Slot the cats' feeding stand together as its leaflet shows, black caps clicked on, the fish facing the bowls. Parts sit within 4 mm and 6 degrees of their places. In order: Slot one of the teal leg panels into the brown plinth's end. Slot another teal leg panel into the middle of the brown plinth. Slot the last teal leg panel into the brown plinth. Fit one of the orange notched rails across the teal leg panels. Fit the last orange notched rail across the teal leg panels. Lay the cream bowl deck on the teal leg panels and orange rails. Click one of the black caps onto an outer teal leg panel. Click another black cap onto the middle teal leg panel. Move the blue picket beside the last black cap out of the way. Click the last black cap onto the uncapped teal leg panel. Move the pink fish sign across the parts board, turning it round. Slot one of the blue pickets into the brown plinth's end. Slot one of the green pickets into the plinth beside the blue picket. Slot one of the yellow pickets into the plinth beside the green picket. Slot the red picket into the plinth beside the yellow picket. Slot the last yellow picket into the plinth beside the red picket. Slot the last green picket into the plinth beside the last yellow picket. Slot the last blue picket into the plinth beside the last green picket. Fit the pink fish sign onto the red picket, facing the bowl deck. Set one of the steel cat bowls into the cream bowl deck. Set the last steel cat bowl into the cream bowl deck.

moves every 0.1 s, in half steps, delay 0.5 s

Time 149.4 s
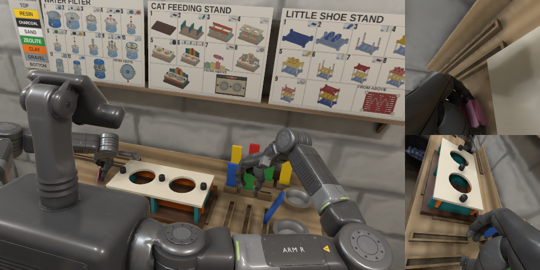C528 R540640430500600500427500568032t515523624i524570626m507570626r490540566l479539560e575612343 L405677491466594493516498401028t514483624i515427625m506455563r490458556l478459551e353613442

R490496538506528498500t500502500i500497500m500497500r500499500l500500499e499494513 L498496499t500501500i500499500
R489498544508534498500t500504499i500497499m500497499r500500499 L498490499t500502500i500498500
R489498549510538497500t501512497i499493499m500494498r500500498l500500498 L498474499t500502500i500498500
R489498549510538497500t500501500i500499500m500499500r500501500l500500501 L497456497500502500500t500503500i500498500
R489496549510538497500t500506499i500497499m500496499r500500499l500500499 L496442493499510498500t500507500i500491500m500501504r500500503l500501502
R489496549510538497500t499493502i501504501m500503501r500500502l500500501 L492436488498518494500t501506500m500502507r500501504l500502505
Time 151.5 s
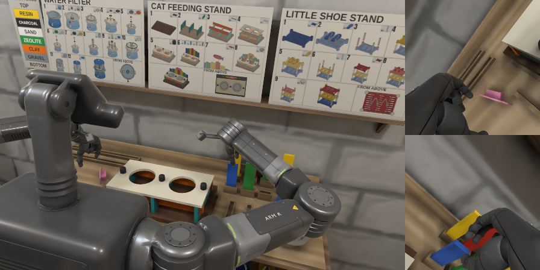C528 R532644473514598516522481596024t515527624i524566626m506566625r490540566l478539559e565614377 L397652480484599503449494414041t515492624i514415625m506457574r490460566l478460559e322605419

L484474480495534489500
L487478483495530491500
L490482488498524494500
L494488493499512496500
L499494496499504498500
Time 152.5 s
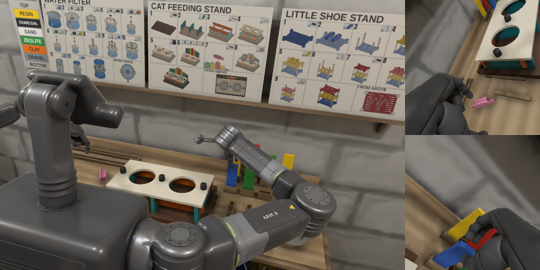C528 R532646473515598516524480595024t515527624i524566626m506566625r490540566l478539559e565615377 L390640472501600500412501452041t515492624i514415625m506457574r490460566l479461560e314606408

hold
hold
L501498498
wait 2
R499512498t500505500i500494500m500495500
R499526498
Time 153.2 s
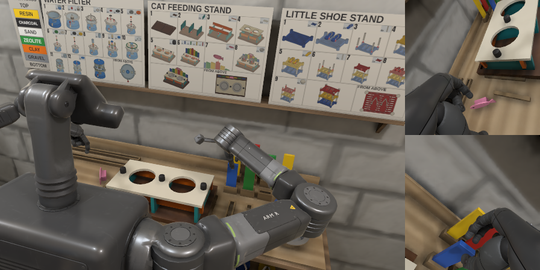C528 R532646473515598516524480595024t515527624i524566626m506566625r490540566l478539559e565615377 L391641472501600500412501452041t515492624i514415625m506457574r490460566l479461560e314606409

R499522498t500505500i500494500
Rt500504500i500494500m500495500
Rt500504500i500494500m500495500
Rt500504500i500494500m500495500
Rt500505500i499493499m500495500
Rt500500499i499499499m500495500
Rt501505498i499496498m500499499
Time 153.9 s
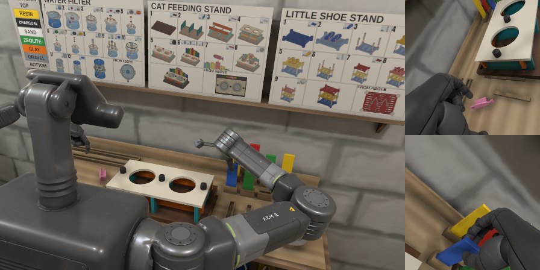C528 R532650473515598516524480595013t515532624i524559626m506561625r490540566l478539559e565617377 L391641472501600500412501452041t515492624i514415625m506457574r490460566l479461560e314606409

Rt501511497i499494498m500498498r500500498l501500499
Rt502517495i499492498m500496497r500500497l501501497
R501486498i498492497
R501468498t501515495i497490497m499493497r500500497
R496450501r500500497l500500498
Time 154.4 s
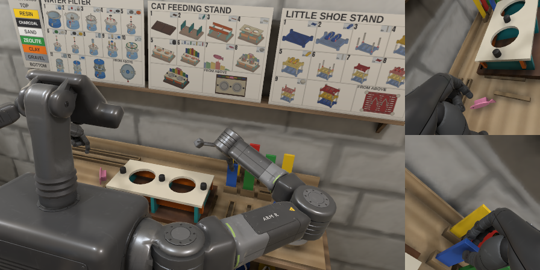C528 R532650473515598516524480595007t515533625i524555626m506555626r490540566l478539559e565617377 L391641472501600500412501452041t515492624i514415625m506457574r490460566l479461560e314606409

R488444501l500500498
R465454510496500501500r500500497l500500498
R433476521491500507500t502515495i498491496m500494497r500500497l500501498e464480558
R407492532488500510500e448484575
R397498533486502510500r500501497l500501498e437488580
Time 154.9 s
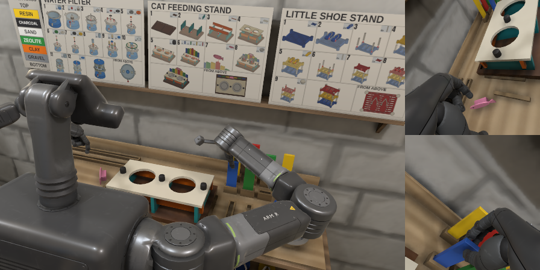C528 R532645473514598516524480595005t515535624i524555626m506556625r490540562l479540556e564615377 L391641472501600500412501452041t515492624i514415625m506457574r490460566l479461560e314606409

R395498533486502510500e430490577
R399498532486502510500e427490572 L501498496
R399498532488502510500i499492497r499501499l500501499e421490567
R399498532488502510500e418492562
R399498532488500510500e412490557
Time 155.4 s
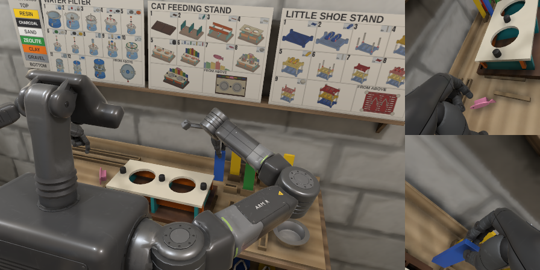C528 R514639479509599509525489596005t514535624i524554626m506556625r490540558l478541553e555611392 L391641472500600500412501452041t515492624i514415625m506457574r490460566l479461560e314606409

R399500532486500510500t503515495r500502499
R399498532488502510500
R396498531489502511500
R398498530489502511500e391484532
R400500530488502510500e384466524
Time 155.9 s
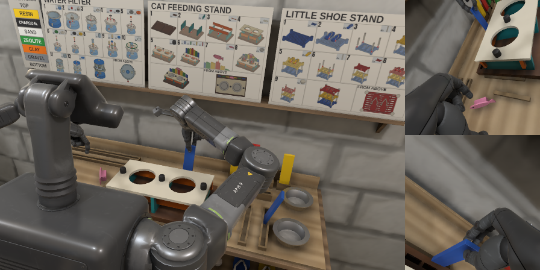C528 R487640488500600496527504596005t514535624i525554626m506556625r490542557l478542551e534608409 L391641472500600500412500452041t515492624i514415625m506457574r490460566l479461560e314607408

R414504526491502507500e392464515
R437512519495502505500e415480507
R464516512
R487508504501500502500
hold
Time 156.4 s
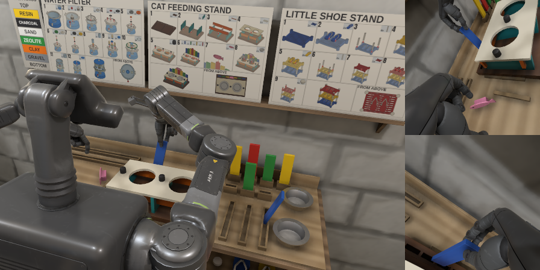C528 R460640496491598484528518594005t514535624i525554626m506556625r490543556l478542551e506604418 L391641472501600500412501452041t515492624i514415625m506457574r490460566l479461560e314606408

hold
hold
R503496497502508499500
R503496495500516500500
R496500495500514500500
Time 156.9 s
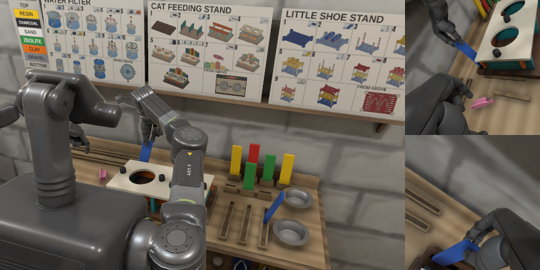C528 R451643499489598481528521594005t514535624i525554626m506556625r490543556l478542551e494601419 L391641472501600500412501452041t515492624i514415625m506457574r490460566l479461560e314606409

R491506496
R493508498t504516495m499493497
R499508498
R501506498
R503504497
